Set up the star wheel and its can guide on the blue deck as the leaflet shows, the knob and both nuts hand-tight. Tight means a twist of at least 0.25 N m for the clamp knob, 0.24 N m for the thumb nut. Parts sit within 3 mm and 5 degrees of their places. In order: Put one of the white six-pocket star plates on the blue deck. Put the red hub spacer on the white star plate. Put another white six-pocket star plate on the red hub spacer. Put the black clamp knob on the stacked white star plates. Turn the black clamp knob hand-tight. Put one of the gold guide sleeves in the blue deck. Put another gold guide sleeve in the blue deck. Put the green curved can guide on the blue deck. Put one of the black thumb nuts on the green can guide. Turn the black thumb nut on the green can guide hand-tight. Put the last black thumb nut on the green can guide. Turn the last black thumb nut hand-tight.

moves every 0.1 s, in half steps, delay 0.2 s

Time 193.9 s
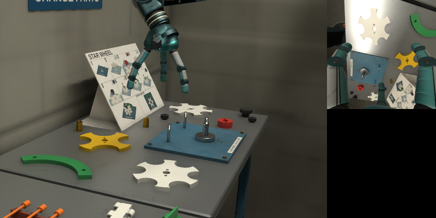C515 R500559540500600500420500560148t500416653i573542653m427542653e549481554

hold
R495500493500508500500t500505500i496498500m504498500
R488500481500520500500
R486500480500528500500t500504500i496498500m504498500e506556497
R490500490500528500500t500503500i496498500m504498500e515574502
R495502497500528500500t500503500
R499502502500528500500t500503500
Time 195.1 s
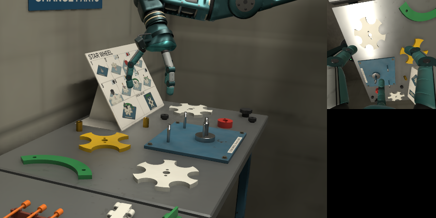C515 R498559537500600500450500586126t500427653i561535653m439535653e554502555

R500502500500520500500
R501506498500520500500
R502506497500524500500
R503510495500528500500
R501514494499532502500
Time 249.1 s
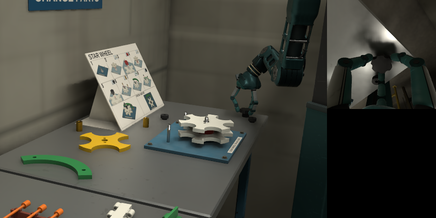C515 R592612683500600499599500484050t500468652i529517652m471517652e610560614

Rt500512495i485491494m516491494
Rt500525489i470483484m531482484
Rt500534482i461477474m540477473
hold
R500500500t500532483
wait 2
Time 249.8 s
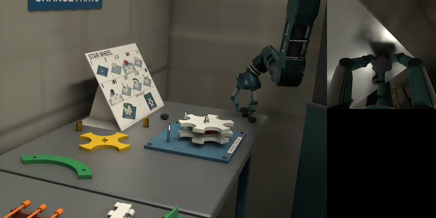C515 R592612683500600499599500484044t500471651i526515651m473516652e610560614

R500488500
R498476496502498501500
R492472486502494501500
R484476472500490500500
R470472448498480499500
R457468425500472500500
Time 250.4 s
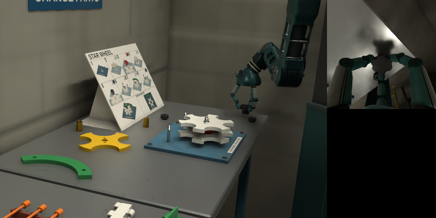C515 R591608681499600500599501487044t500471651i526515651m473516652e610560614

R451468412500466500500
R450470410500464500500
R450472410498464499500
R447474410498464499500
R447476410497464501500
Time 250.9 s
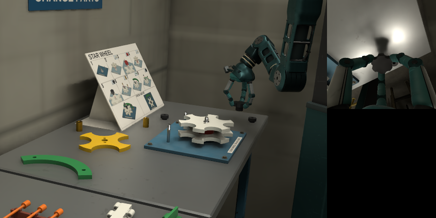C515 R581601663500600501599500510044t500471651i526515651m473516652e609562603

R448478409499464502500
R448478409499464502500
R448478409497464501500
R447478410497464501500
R446480409499464502500
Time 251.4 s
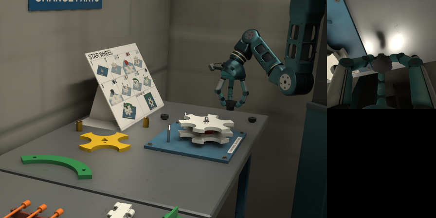C515 R566594638500600501590500544044t500471651i526515651m473516652e611563593

R447482408499464502500
R447482408497464501500
R446482409497464501500
R446482409497466501500
R450486414497468501500
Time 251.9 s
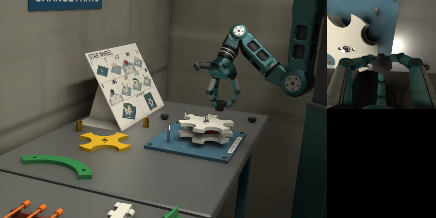C515 R553589614500600501571499571044t500471651i526515651m473516652e613563592

R454490423499470502500
R464494443499476502500
R476500461497484501500
R488504481
R495506493
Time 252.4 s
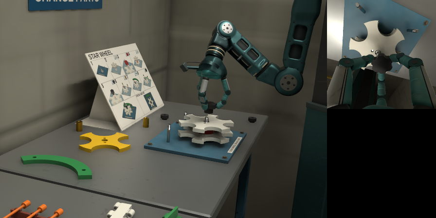C515 R542586596500600501552499586044t500471651i526515651m473516652e606562595

hold
hold
hold
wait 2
R500502500
R503506499
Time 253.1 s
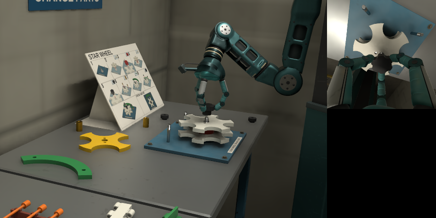C515 R541587593500600500549500587044t500471651i526515651m473516652e605562595

R503508499
R501510498
R500510500
R500510500
R500510500
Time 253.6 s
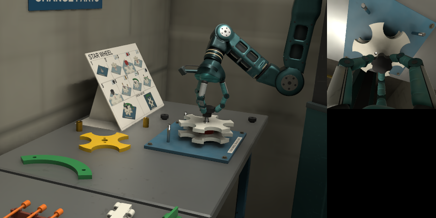C515 R541589593500600500549500587044t500471651i526515651m473516652e606562595

R500510500
R500510500
R500510500
R500510500
R500510500
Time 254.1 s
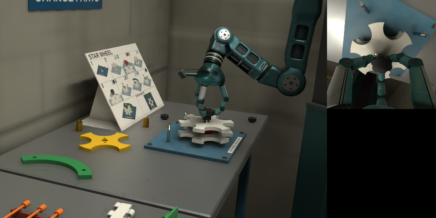C515 R541592593500600500549500587044t500471651i526515651m473516652e607563595

R502512501
R500500500t500531484i461479474
hold
hold
hold
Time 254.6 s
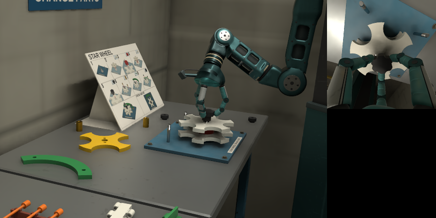C515 R541592593500600500549500587044t500471651i526515651m473516651e607563595

hold
hold
R502500501500546500500
R502500501500592500500
R502500501500616500500
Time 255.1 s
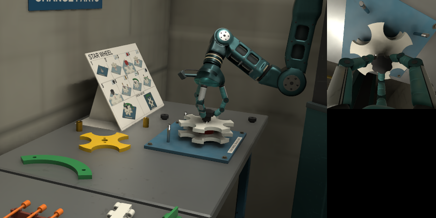C515 R541592593500600500551500586044t500471651i526515651m473516651e607563595

R503500499500610500500t500524489i469483482m531483483
R503500499499572502500t500508497i488494496m511494496
Rt500499500i500500501m500500501
R501500498t500499500i501500500m499500500
Rt500499500i501501500m499501500
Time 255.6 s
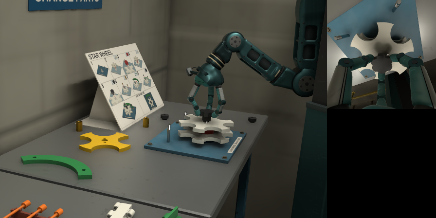C515 R541592593500600500597500523046t500470651i527516652m472516652e617562593

Rt500499499i501501499m499501499
Rt500495500i504502500m495503500
Rt500487500i510506500m490506500
Rt500483501i515508500m486508501
Rt500482501i516509501m484509501
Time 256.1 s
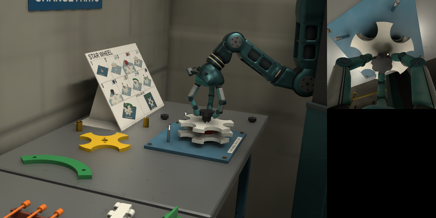C515 R541592593500600500597500523055t500465651i531518652m469518652e618562593

Rt500483500i516509500m484509500
Rt500483500i515509500m484509500
Rt500487500i511507500
hold
hold
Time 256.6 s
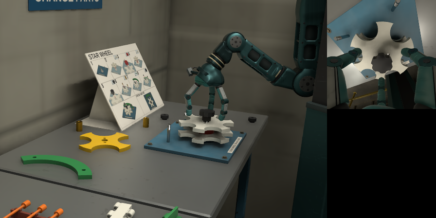C515 R541592593500600500597500523111t500436652i555532653m445532653e618562593

hold
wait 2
R499500502
R491500511
R483502522501500498500
R477502528
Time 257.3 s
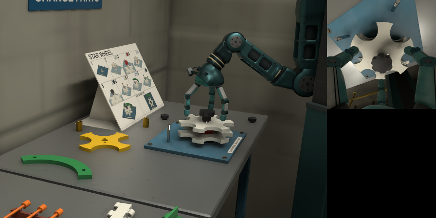C515 R541592593500600500597500523119t500432653i559534653m442534653e618562593

R475502527
R478502519
R479502513
R479500504
R475500500
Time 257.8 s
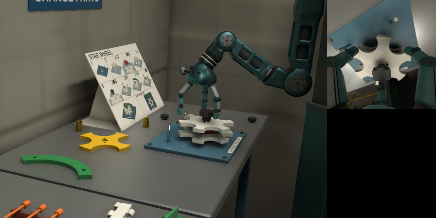C515 R535593599500600500597500523119t500432653i559534653m442534653e611563594

R472500496
R467500497
R463498504m506497501
R462498515m507496501
R467500530m509495501
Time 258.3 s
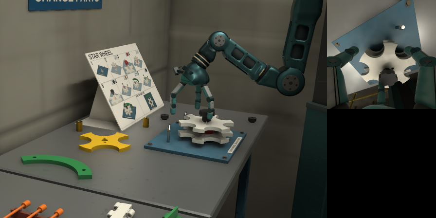C515 R529593599501600500597499523124t500432653i559534653m436537652e606562595

R476500542m510494502
R493500549m511494502
R511502550m508495501
R524502543
R531502534m499500500
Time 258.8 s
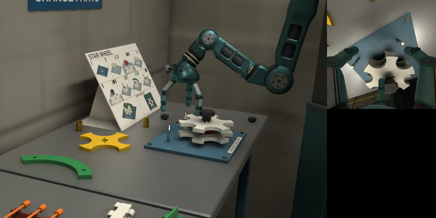C515 R522593607500600500598500521116t500432652i559534653m446531653e598562597

R539500520m498501500
R543502508m496502500
R541500496m494503500
R538500485500500500500m493504500
R532500472m493504499
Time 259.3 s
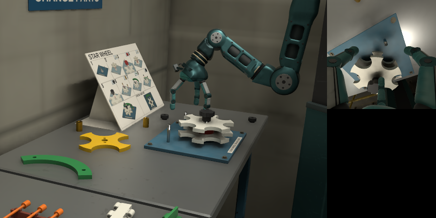C515 R530593613500600500597500522115t500432653i559534653m447530653e603562596

R522502462m492505499
R506500457m492505498
R491500456
R478500462
R471500470m498501499
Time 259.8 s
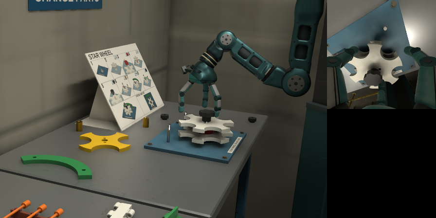C515 R536593606500600500597500523121t500432653i559534653m440535653e611563594

R466500479
R463500488m502499500
R461500501m504498501
R461500512m505497501
R466500527m506496502
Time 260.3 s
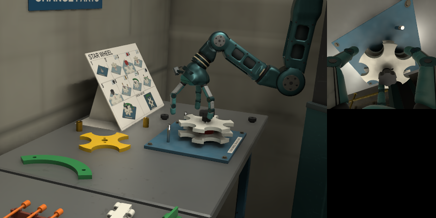C515 R529593599500600500597500523124t500432652i559534653m435537651e606562594

R477500537m507496502
R491500545m509495502
R507500548m509495502
R525502544m507496501
R535502536
